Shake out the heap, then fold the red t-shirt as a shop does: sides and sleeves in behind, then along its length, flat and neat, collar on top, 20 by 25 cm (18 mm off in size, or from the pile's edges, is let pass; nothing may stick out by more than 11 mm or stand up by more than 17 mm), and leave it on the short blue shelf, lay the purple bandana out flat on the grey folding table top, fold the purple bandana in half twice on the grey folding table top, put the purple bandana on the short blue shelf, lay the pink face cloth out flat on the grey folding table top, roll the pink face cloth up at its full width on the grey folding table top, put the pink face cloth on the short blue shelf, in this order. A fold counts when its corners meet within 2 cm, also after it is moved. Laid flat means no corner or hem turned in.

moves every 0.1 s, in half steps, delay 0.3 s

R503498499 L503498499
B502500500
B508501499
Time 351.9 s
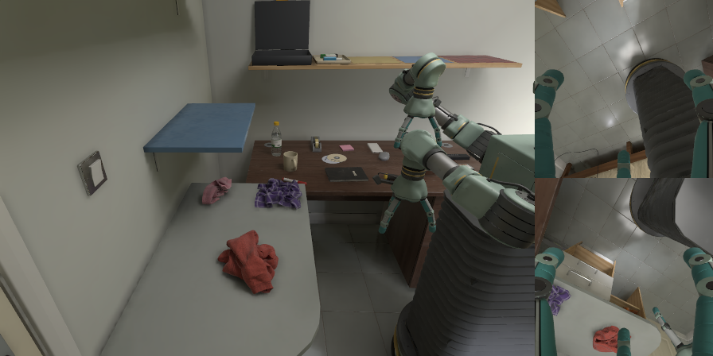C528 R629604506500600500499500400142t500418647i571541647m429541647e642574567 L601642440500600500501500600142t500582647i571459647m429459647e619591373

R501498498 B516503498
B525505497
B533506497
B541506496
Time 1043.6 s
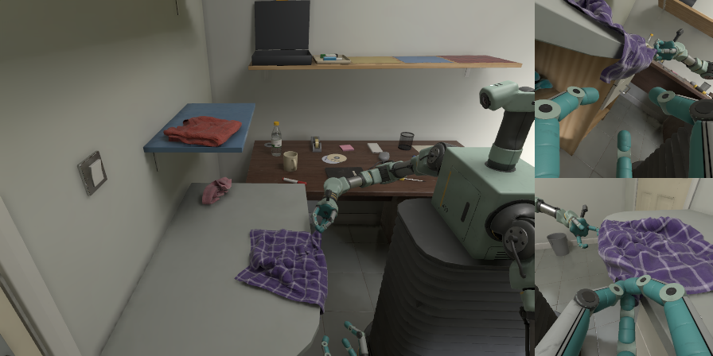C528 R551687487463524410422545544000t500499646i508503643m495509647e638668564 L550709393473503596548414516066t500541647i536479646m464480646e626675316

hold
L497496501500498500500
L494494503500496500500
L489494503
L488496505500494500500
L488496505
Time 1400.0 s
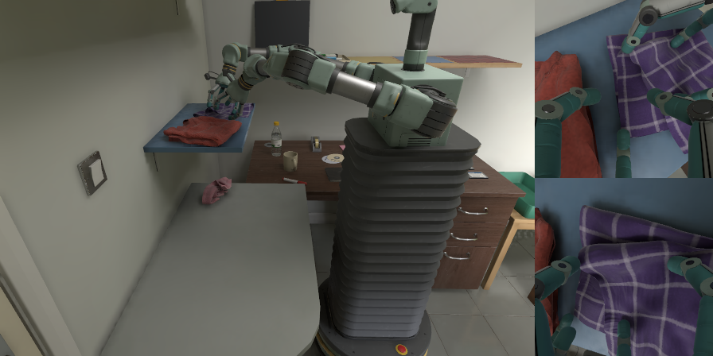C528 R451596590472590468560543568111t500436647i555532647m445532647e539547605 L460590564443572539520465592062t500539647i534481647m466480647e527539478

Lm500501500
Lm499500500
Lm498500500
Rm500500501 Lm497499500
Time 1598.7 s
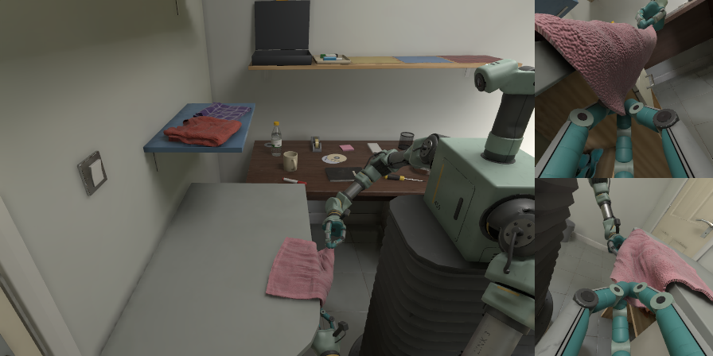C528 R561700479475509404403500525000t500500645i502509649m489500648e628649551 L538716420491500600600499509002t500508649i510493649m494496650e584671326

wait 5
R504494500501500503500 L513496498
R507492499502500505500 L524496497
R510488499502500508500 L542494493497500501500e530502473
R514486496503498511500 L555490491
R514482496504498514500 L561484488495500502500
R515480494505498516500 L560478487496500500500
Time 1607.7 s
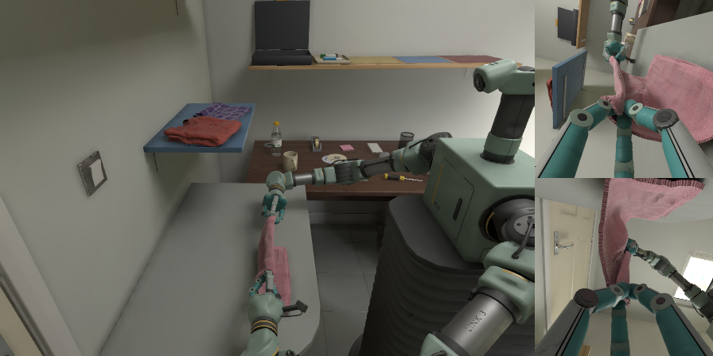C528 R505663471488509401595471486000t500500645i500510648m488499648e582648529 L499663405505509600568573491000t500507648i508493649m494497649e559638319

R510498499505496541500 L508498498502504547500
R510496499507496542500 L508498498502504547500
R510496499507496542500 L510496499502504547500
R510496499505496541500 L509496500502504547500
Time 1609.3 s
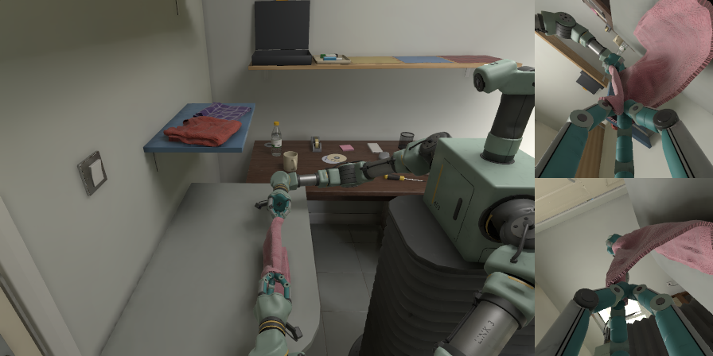C528 R509663471488509401578562496000t500500645i499510648m488498648e586652530 L503663405505509600469595493000t500507648i507493649m494498649e564644317

hold
hold
hold
R504496500501500507500 L503496499501500507500
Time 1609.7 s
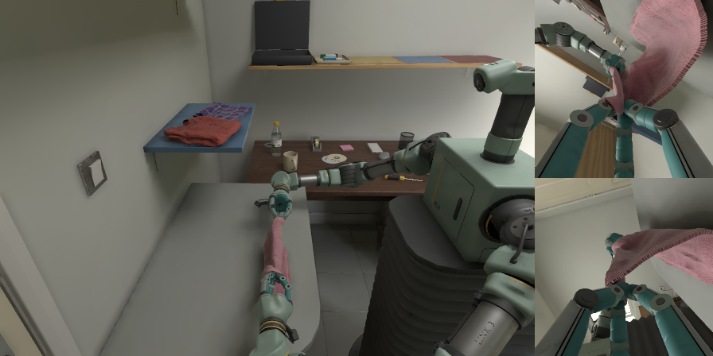C528 R509663471488509401570572498000t500500645i499510648m488498648e587652530 L504663405505509600456590494000t500507648i507493649m494498649e564645317

R504496500503498515500 L504496500500502516500
R505496498504498527500 L505496498501502528500
R505496498504496534500 L507496499500504537500
R507496499503496540500 L507496499501504544500
R507496499504496543500 L507496499502504547500
R506498501504496543500 L507496499502504547500
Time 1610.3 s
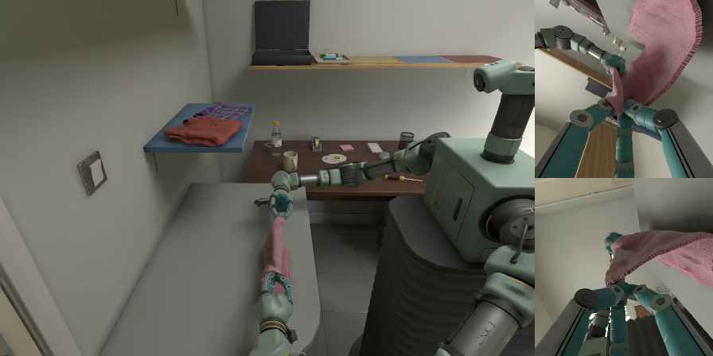C528 R510663471488509401565576499000t500500645i499510648m488498648e587652530 L504663405505509600450586495000t500507648i507493649m494498649e565645317

R507498499505496541500 L507498499502504547500
R507498499505496541500 L507496499502504547500
R507496499505496541500 L505496498502504547500i477517483
R506496501507496542500 L505496498503504545500
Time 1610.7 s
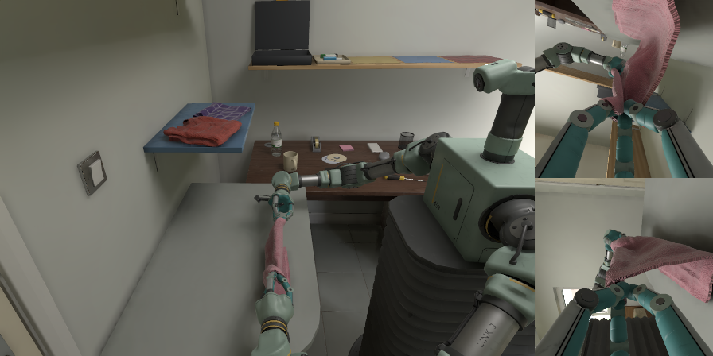C528 R510663471488508401547588502000t500500645i499510648m488497648e588653530 L505663405505509600432573497000t500507648i507492649m494498649e566646317

R507496499505496541500 L505498498501504544500
R507496499504496543500 L507498499501504544500
R507498499504496543500 L507498499500504546500
R507496499504496543500 L505496498502504547500
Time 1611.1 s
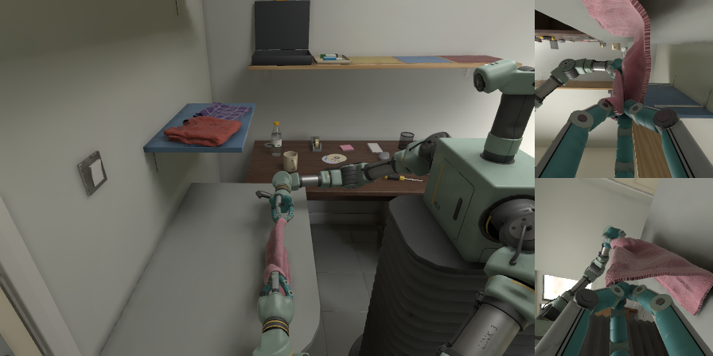C528 R511663471488509401522597506000t500501645i498510648m488497648e589654530 L505663405505509600413549500000t500507648i506492649m494498649e567648317

R507498499505496541500e499508490 L505496498502504547500
R507498499505496541500 L507500499502504547500
R505500498505496541500 L508500498503504545500
R505502498504496543500 L508502498503504545500
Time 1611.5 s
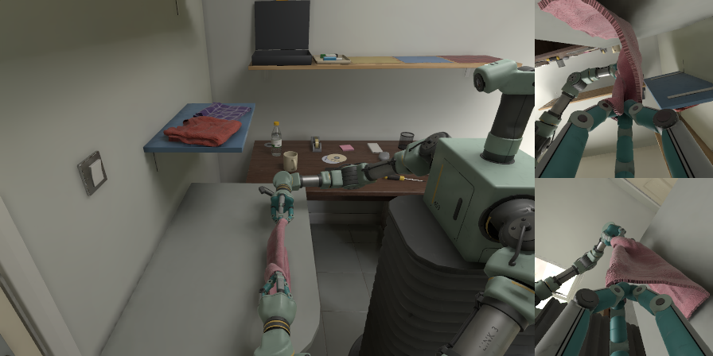C528 R512663471489509401497600509000t500501645i498510648m488497648e589654530 L506663405505509599403524502000t500507648i506492649m493498649e567649317

R504502500504496543500 L505502498503504545500
R506504501504498543500 L505504498502504547500
R506502501507498542500 L505504498502504547500
R507504499507496542500i479476478 L505504498502504547500
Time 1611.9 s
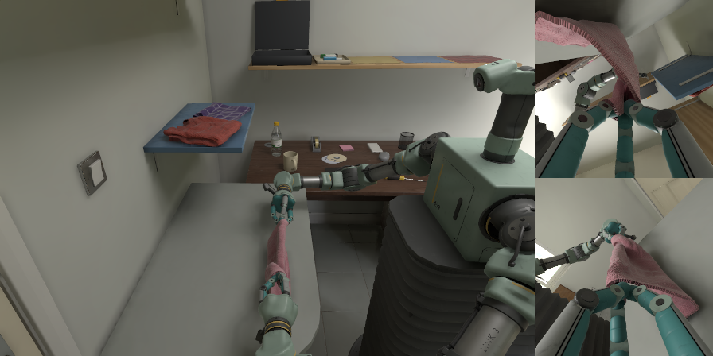C528 R512663471489509401473596511000t500501645i498510648m488497647e590656529 L507663405505509600400498505000t500507648i506492648m493498649e569650317

R507502499507496542500 L507502499500504546500
R507502499505496541500 L505500498500504546500
R507502499504496543500 L507502499502504547500
R506502501504496543500 L505502498503504545500
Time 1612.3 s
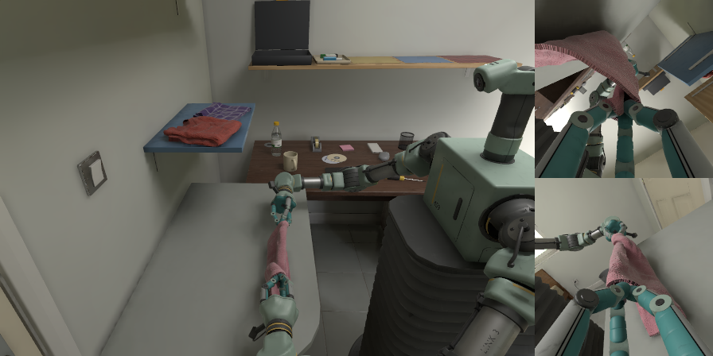C528 R513664471488509401453587513000t500501645i497510647m488497647e591657529 L507665405505508600404475507000t500507648i505492648m493498649e569652318

R506502501505496541500 L507504499503504545500
R504502500504496534500 L505500498502504538500
R504500500504498527500 L505500498502502530500
R504498500502498517500
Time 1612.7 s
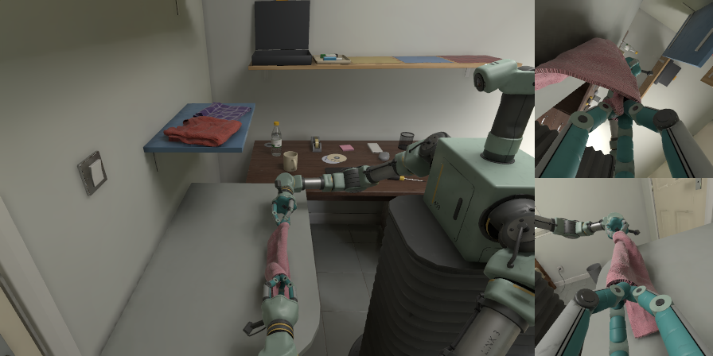C528 R514665471488509401430570515000t500501645i497510647m488496647e591657529 L508665405505509600416447509000t500507648i505492648m493498649e570653318

L501498498500500509500
L501498498
hold
hold
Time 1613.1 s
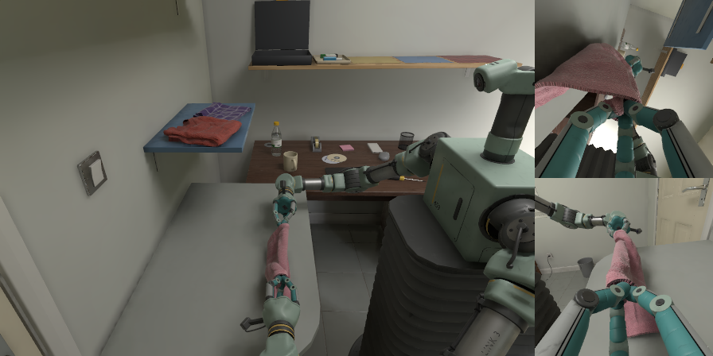C528 R514666471488509401419556515000t500501645i497510647m488496647e592658529 L509666405505508600428432509000t500507648i505491648m493498649e571655319

hold
R496500500501500498500 L498500499498500499500
R490504501504502497500 L493504501496500500500
R481510501507502495500 L484508500491498500500
R474514502511504492500 L479512500488498500500
R470516502512504491500 L475516500486498501500
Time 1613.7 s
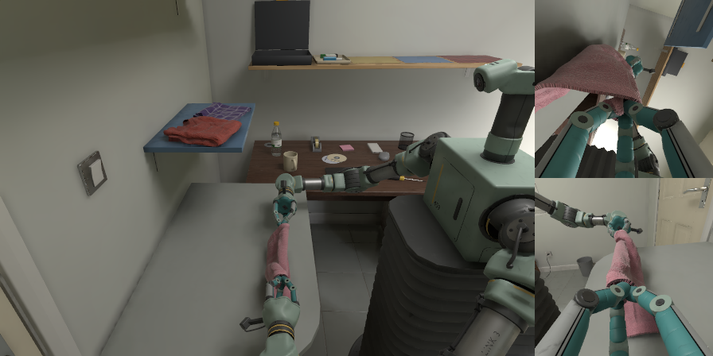C528 R514666471488509401418555515000t500501645i497510647m488496647e592658529 L508666405505509600428431509000t500507648i505491648m493498649e571654319

R470516502512504491500 L475518500486498501500
R470518502514502492500 L474518502486498501500
R471518503515502492500 L476518503484498500500
R471518503517504493500 L476518503484498500500
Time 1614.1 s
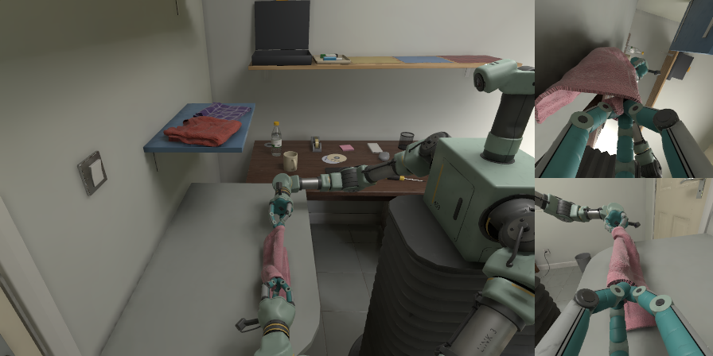C528 R510669471487515402421558519000t500501645i497510647m488496647e588656528 L505669405504515599428432513000t500507648i505491648m493498649e568653320

R471520503517504493500 L477520501481498501500
R472520501517504493500 L477520501481498501500
R472520501517504493500 L477520501481498501500
R472520501517504493500 L477518501482496499500
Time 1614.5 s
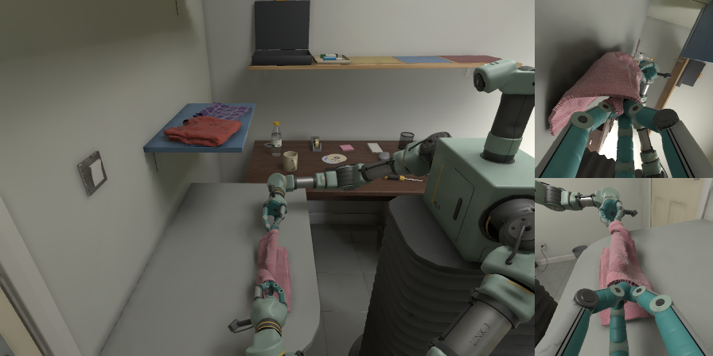C528 R504673471487523404424560525000t500501645i497510647m488496647e583652526 L500673405503523597428433518000t500507648i505491648m493498649e564650323

R471520503518506492500 L478520502481496501500
R470520502520506493500 L478518502479494500500
R472518501521508491500 L478520502479494500500
R477514501517508493500 L481516501482494499500
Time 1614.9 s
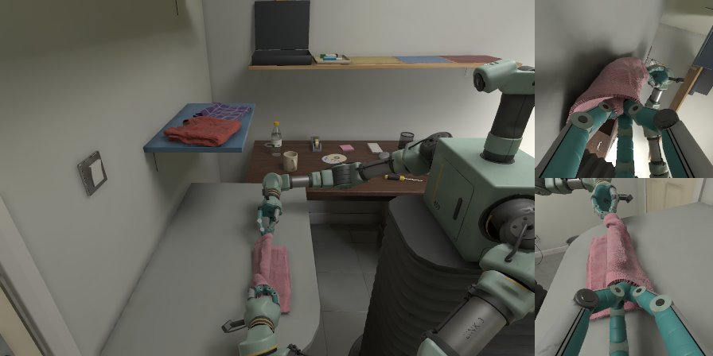C528 R499677472486533407427560532000t500501645i497510647m488496647e578649523 L496677406502533594428435524000t500507648i505491648m493498649e561647326

R483510502513506493500 L486512501487496500500
L494506499490498501500
R497500501 L496500498
hold
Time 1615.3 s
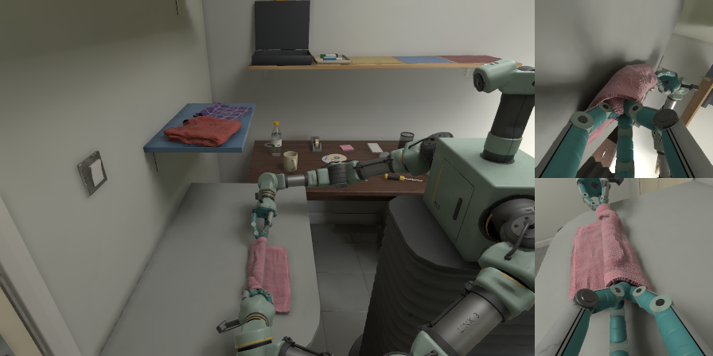C528 R493681472484543411432560542000t500501645i496510647m488496647e573646521 L492681406499543590427438529000t500507648i505491648m493498649e558645328

R504496500502500501500
L504496497
hold
hold
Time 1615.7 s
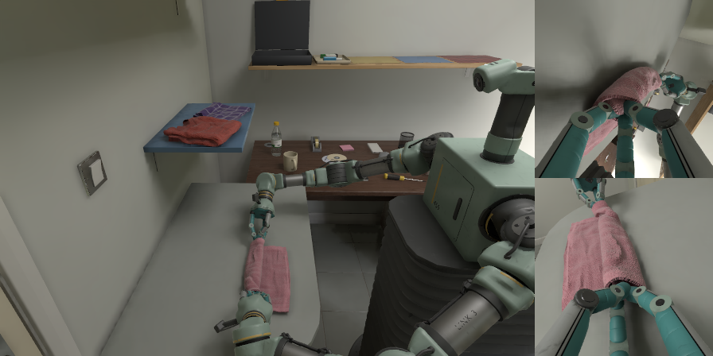C528 R492682472484546413433560544000t500501645i496510647m488496647e572645519 L490682407498547588427439531000t500507648i504491648m493498649e557644329

Rt500513491i480481481m528494482 Lt500483490i482517485m522511484
Rt500502497i492488490m517501491 Lt500493494i492511492m511504491
Rt500488501i508498498m504508498 Lt500504498i504504497m498497497
Rt500486502i516502501m499512500 Lt500508499i509501498m494494498
Rt500482504i518502502m498514500 Lt500508500i509500499m492492500
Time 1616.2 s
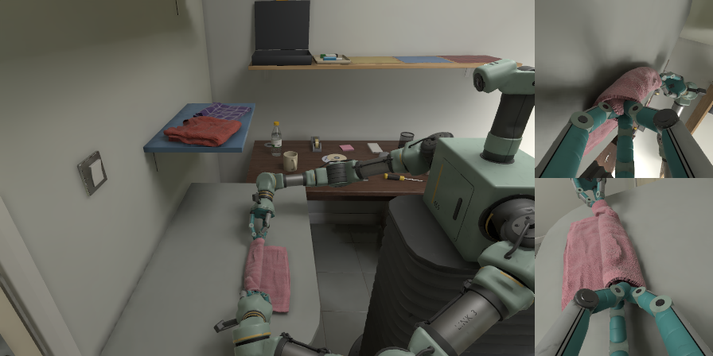C528 R492682472483547413433559545001t500501644i495510646m488496647e572645520 L490682407498547588427439531000t500507648i505491648m493498649e557644329

Rt500483504i512502502m501514499 Li508499500m494495501
Rt500489502i507497501m501508499 Lt500502500i503499501
Rt500499500i503496500m500501500
Rt500505499i498495499m502496499
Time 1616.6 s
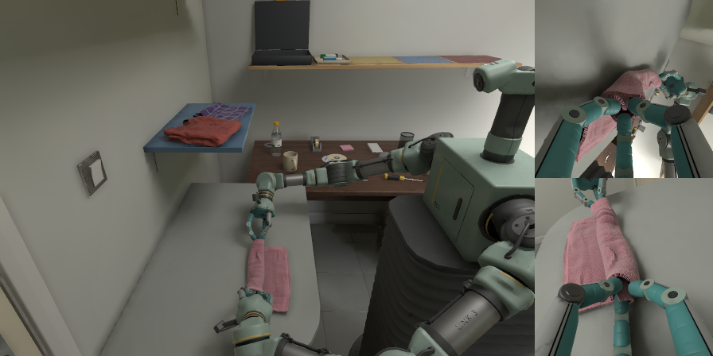C528 R492682472483547413433559545010t500489645i507511646m485505647e572645520 L490682406498547588427439531010t500514646i511493646m489494646e557644329

Rt500511496i491494495m509491495 Lm498498501
Rt500515494i484491491m515489491 Lm497498501
R504498502t500501500i500500501m499500500 L504498497
R504498505t500501500i498499500m501500500 L503498495
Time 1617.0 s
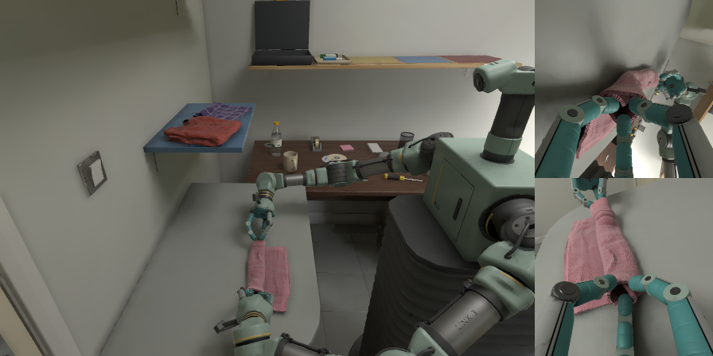C528 R492682472483547413433559545015t500483646i512507646m487509646e572645520 L490682406498547588427439531014t500515646i513492646m488493646e557644328

R504496509t500502499i496498498m504498499 L503498490m498499501
R504496514t500502500i497498499m503499500 L501496485t500501501
R505494516t500499501i499500500m500500501 L501494482i501499501
R504494518t500494502i507505503m494504503 L500494479
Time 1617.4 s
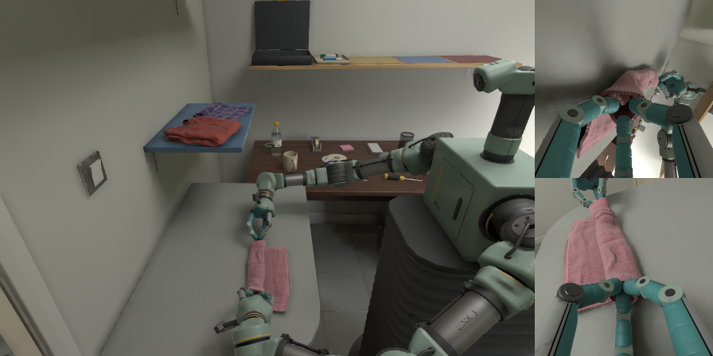C528 R492682473484547413433559545002t500490644i507504644m492504643e572645520 L490682406498547588427439531015t500515646i513492646m486492646e557644328

R506494519t500495502m494504503 L501494478m500501500
R505494523 L502496476t500499500i499500500m501501500
R505494523 L502494476
R504494525 L502494476
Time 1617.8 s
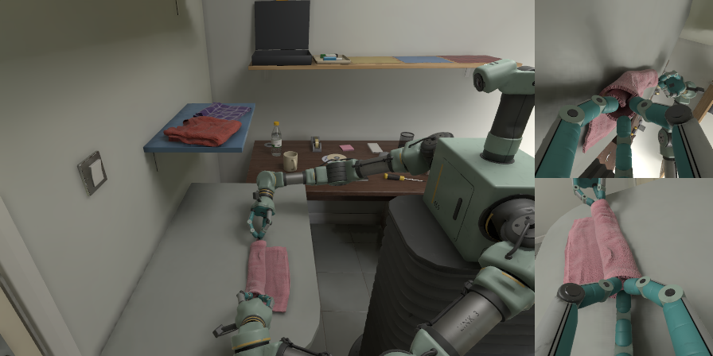C528 R492682476483547413433559545007t500487645i509505645m490505645e572644521 L490682403498547588427439531017t500516647i514492647m485491647e557643327

R505492523 L502492476
R506492522 L502492476
R507490517 L502490480
R505492512 L500492487
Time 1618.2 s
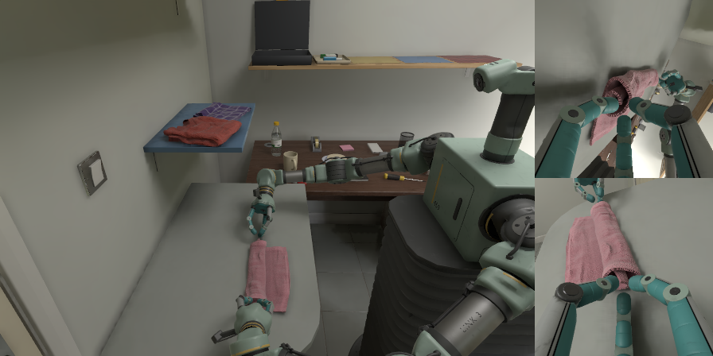C528 R492682480484547413433559545014t500485647i513508646m487507647e572642522 L490682399498547588427439531015t500515647i513492647m486492647e558642326

hold
L502496496
hold
R505496498
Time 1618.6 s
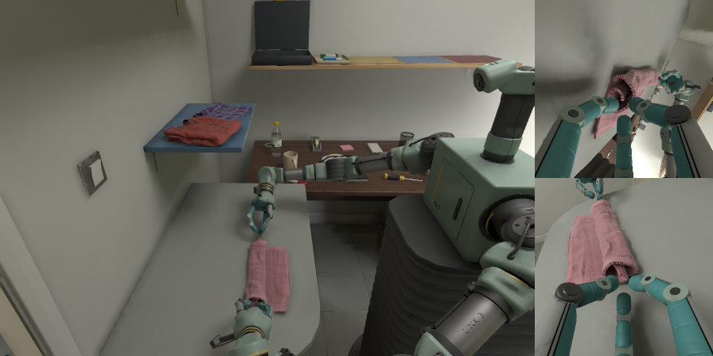C528 R493681483483547413433559545014t500485647i513508646m487507647e572641523 L489681396498547588427439531015t500515647i513492647m486492647e558642324

L504496500
hold
hold
hold
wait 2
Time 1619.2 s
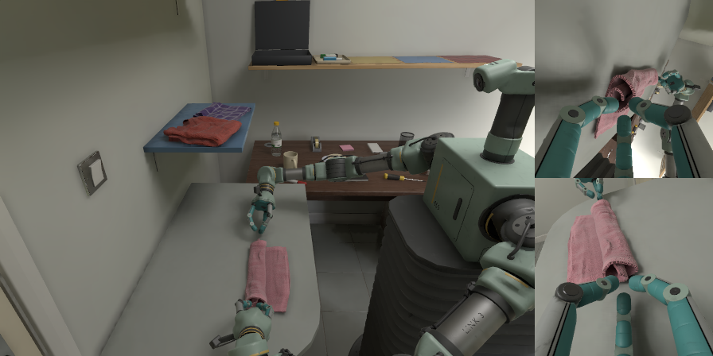C528 R493681483484547413433559545014t500485647i513508646m487507647e572641523 L489681395498547588427439531015t500515647i513492647m486492647e558641324

R505496498
hold
hold
R504496497
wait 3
Le487482502
Le485470499
Le482460495
Le484460496
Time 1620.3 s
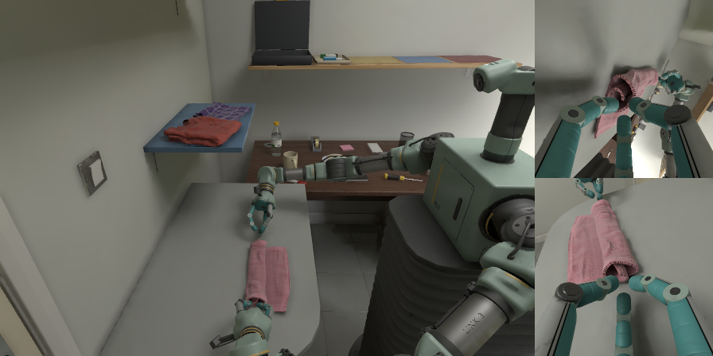C528 R493681483484547413433559545014t500485647i513508646m487507647e572641523 L489681395498547588427439531015t500515647i513492647m486492647e558641324

Le479460500
Le480460503
Le481462506
Le483462507
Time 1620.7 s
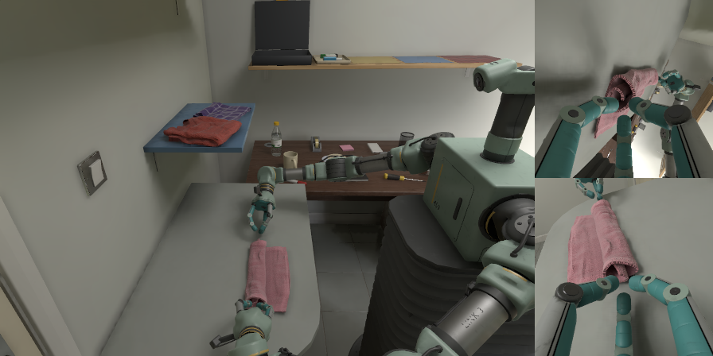C528 R493681483484547413433559545014t500485647i513508646m487507647e572641523 L489681395498547588427439531015t500515647i513492647m486492647e556636322

Le481464510
Le479464514
Le480466516
Le479466518
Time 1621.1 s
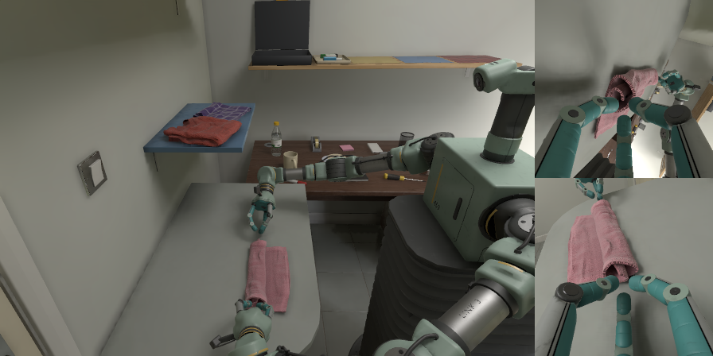C528 R493681483484547413433559545014t500485647i513508646m487507647e572641523 L489681395498547588427439531015t500515647i513492647m486492647e554629321

Le481468519
hold
Re493486501
Re493478505
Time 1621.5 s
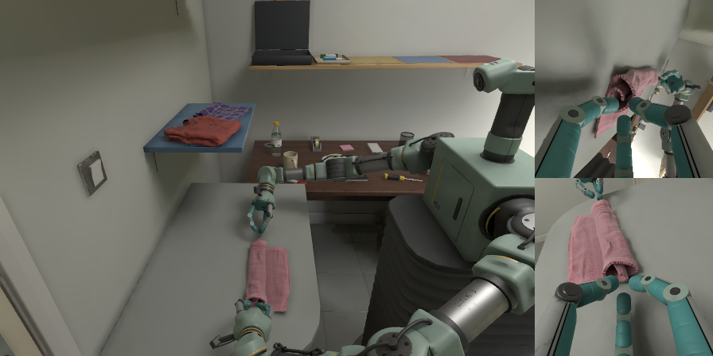C528 R493681483483547413433559545014t500485647i513508646m487507647e572641523 L489681395498547588427439531015t500515647i513492647m486492647e551622322

hold
Re491474504
Re490474501
Re487472502
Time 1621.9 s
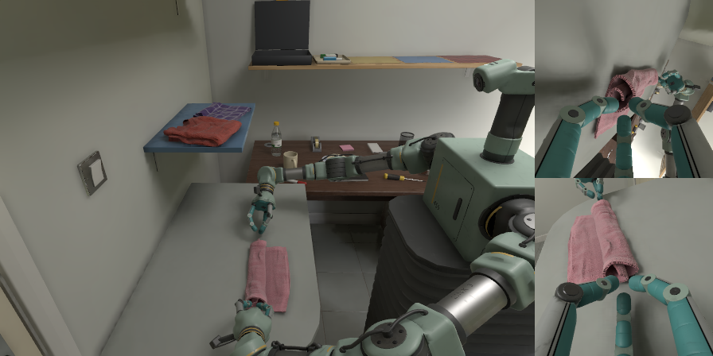C528 R493681483484547413433559545014t500485647i513508646m487507647e572640524 L489681395498547588427439531015t500515647i513492647m486492647e550619323

R504494500500502500500 L503496499
R504486500497508496500 L502488501501496503500
R505474498495516493500e517492527 L502474501502492508500
R505460498491526488500e534494542 L501458503501488514500
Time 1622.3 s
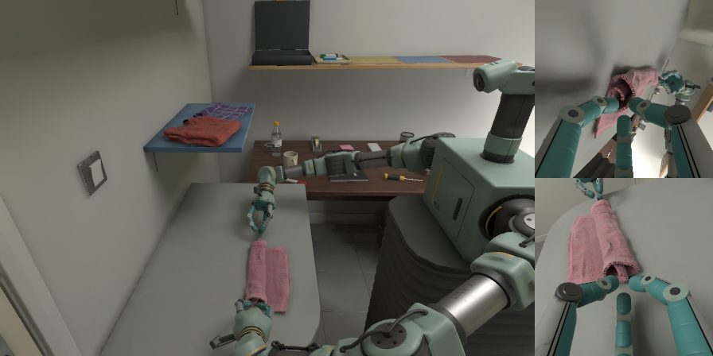C528 R493681483484547413433559545014t500485647i513508646m487507647e571636526 L489681395498547588427439531015t500515647i513492647m486492647e550619323

R506448497490534485500 L501448503501484519500
R505444496488538484500 L500444504502482522500
R503446495487540482500 L499446506504480523500
R500454496487540482500 L497454505503480524500
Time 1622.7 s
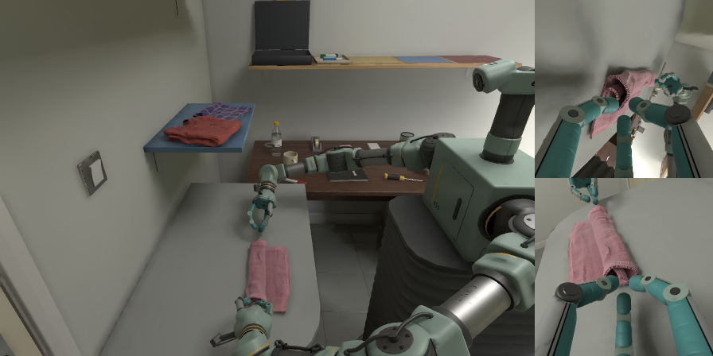C528 R493678483479546414438562548014t500485647i513508646m487507647e575634531 L489678396493546588429436528015t500515647i513492647m486492647e552618319

R498462495485540482500 L496464507501480523500
R498476495484540484500 L495476509499480522500
R499486493483540486500 L496486511498478520500
R499494490481540489500 L497494514495476518500
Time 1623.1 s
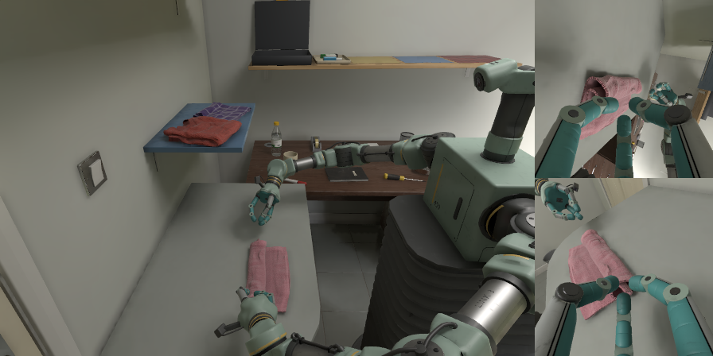C528 R493670483466543416454570555014t500485647i513508646m487508647e583633540 L488670396480544587434428521015t500515647i513492647m486492647e556614311

R498496487480542491500 L499496515492474519500
R497498485479542493500 L498498520490474518500
R495498479481542494500 L497496521490474518500
R496498475481540494500 L496496525490474518500
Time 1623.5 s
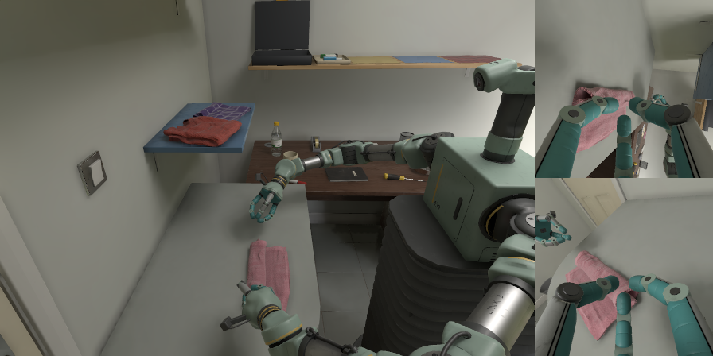C528 R491666482449539423477580556014t500485647i513508646m487508647e590634544 L486666398462541583442420513015t500515647i513492647m486492647e559614308

R494496474480538496500 L496498525490474518500
R494494469481532497500 L496498523492478514500
R496496475484526496500 L498498520493482512500
R498494478488522498500 L498498517494484511500
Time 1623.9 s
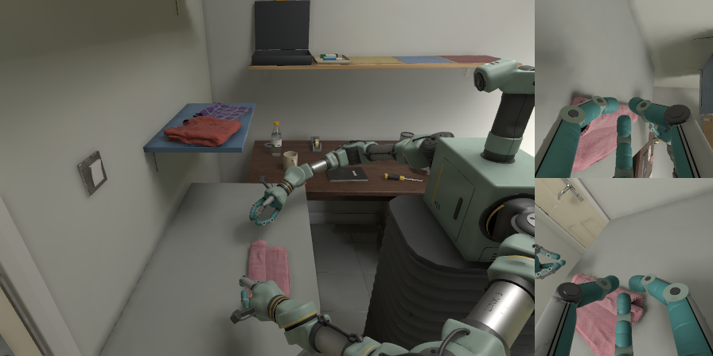C528 R490667479435534432491586551014t500485647i513508646m487508647e593634546 L486666401448541575448415510015t500515647i513492647m486492647e558612309

R500498484489522496500 L499498518494486511500
R496500477487526495500 L498498524494482511500
R491500470485534494500 L496498532491478513500
R490500460482538495500e444486456 L494500540490474515500
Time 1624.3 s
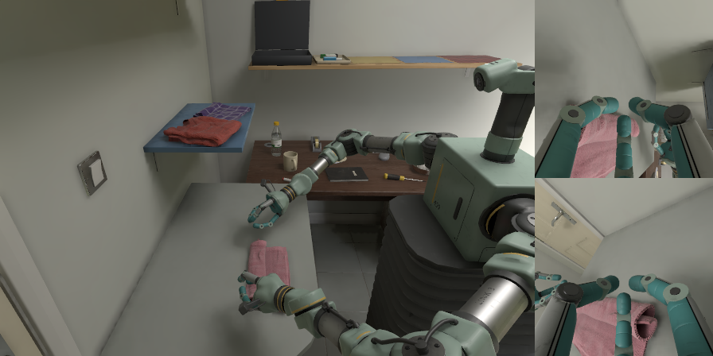C528 R488666475423528442502591541014t500485647i513508646m487508647e586620546 L484666405435539565454411507015t500515647i513492647m486492647e555612312

R487502457481542494500e444502449 L494502545489474517500
R486502454479542493500e448524444 L493502546490474518500
R487502449480542491500e455540444 L493500546490472518500
R488502448481542492500e455548437 L494500549489472519500
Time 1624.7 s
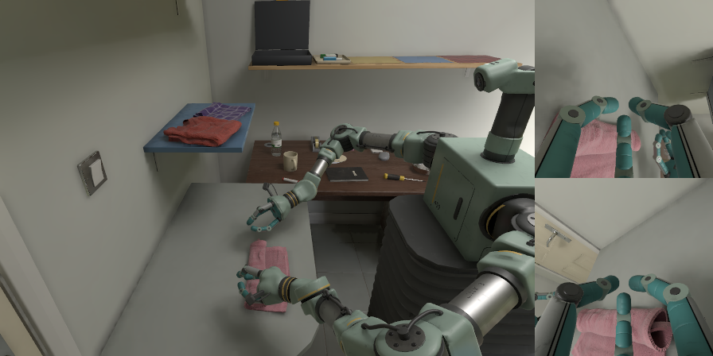C528 R487666471415526454511594532014t500485647i513508646m487508647e579615542 L483666410425537555460409506015t500515647i513492647m486492647e552613319

R486502447481540494500e454548429 L494502549489472519500
R486502454482534495500 L494502545491476516500
R489502462486528497500 L496500537493482512500
R495500477492518498500 L497498521496488507500
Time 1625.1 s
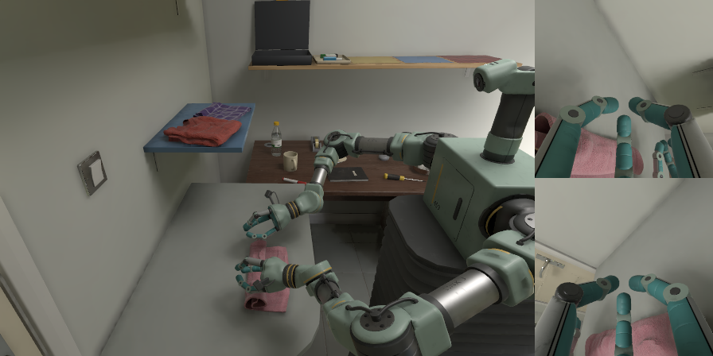C528 R484667463407525473521596516014t500485647i513508646m487508647e571620533 L481667417414531541468405506015t500515647i513492647m486492647e547619331

hold
L502496501
hold
hold
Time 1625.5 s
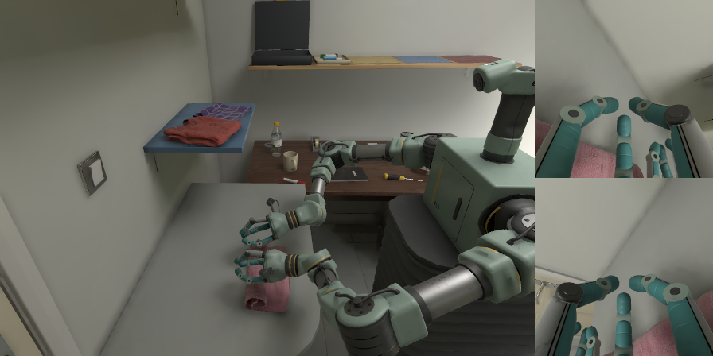C528 R481668457404526487525597504014t500485647i513508646m487508647e566626524 L480668424408526529475404507015t500515647i513492647m486492647e544626342

hold
hold
hold
R502496501
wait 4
Lt500494500i500500501m500500501
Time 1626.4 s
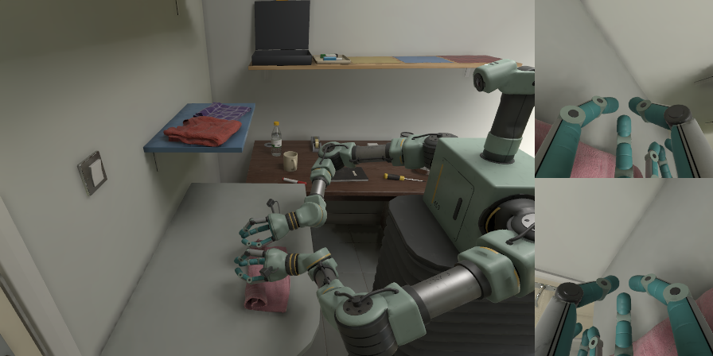C528 R481668457404526488526597503014t500485647i513508646m487508647e565627523 L480668424408526528475403507015t500515647i513492647m486492647e544627342

Lt500479498i499499504m500500504
Lt500465492i498498506m495497508
Lt500460484i499497506m498499507
Li500497504m501501503
R501498498 Li496500500
Lt500494495i499500500
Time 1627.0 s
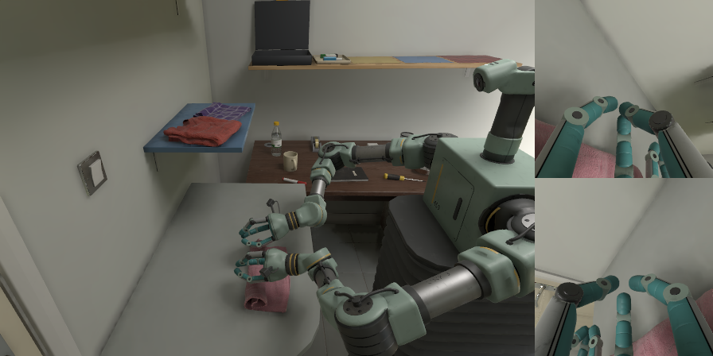C528 R481668457404526488526597503014t500485647i513508646m487508647e565627523 L480668424408526528475403507011t500496646i514490651m484491652e544627342

Lm501501500
hold
Rt500505501i500500502m500500502
Rt500522498i498501504m498501505 Li500500501
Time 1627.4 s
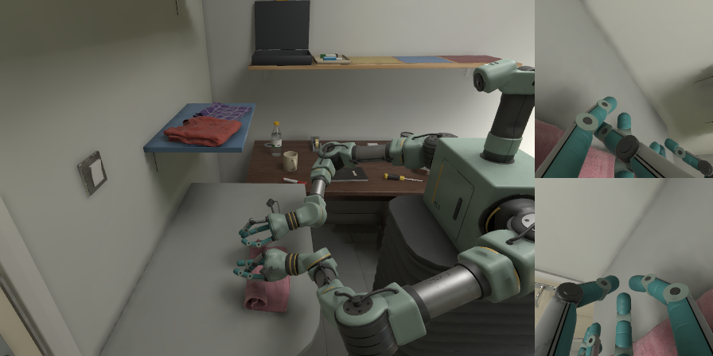C528 R481668457404526488526597503014t500485647i513508646m487508647e565627523 L480668424408526528475403507029t500468631i512488654m484491655e544627342

Rt500538490i499503507m500499506
Rt500537486i503506507m495502507
Rt500525487i500503504m500499504
Ri496499500m500500502
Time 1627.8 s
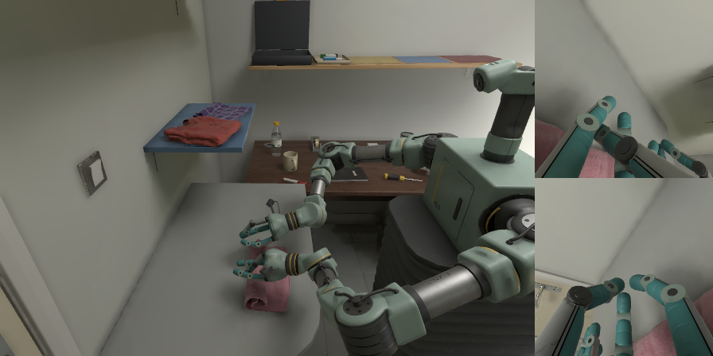C528 R481668456404526488526597503007t500498647i513509650m485509650e565627523 L480668424408526528475403507030t500466630i513487656m485492655e544627342

Rt500505496i496498500m503498500
Rt500504497i499499500
Lt500506504i501500500
Lt500506505
